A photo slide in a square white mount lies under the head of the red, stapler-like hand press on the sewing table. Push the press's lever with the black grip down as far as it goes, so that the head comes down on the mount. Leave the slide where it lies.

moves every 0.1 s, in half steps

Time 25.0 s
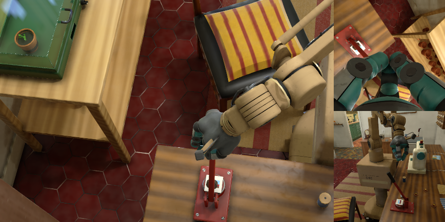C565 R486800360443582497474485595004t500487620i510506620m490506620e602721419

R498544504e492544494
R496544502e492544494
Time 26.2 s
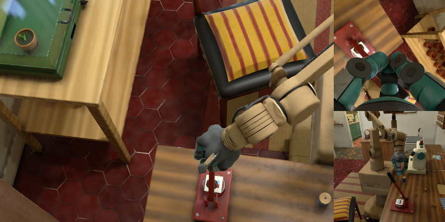C565 R486822360443582497474485595004t500487620i510506620m490506620e603747419

hold
hold
hold
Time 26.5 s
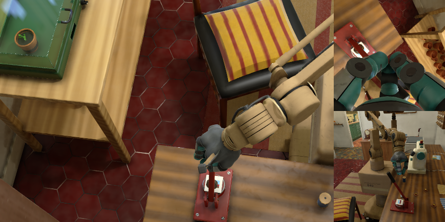C565 R486823360443582497474485595004t500487620i510506620m490506620e603746419

R501522520
R507544538
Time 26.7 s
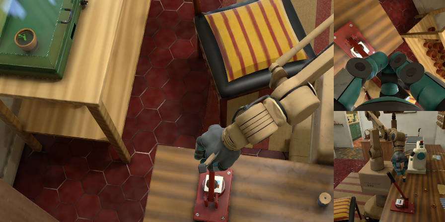C565 R486824361443582497474485595004t500487620i510506620m490506620e603746420

R510552554
R512552560
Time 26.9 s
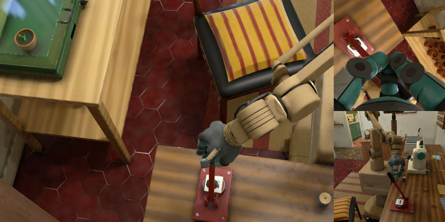C565 R487828364442582497474485595004t500487620i510506620m490506620e604746420

R513552571
R513552579
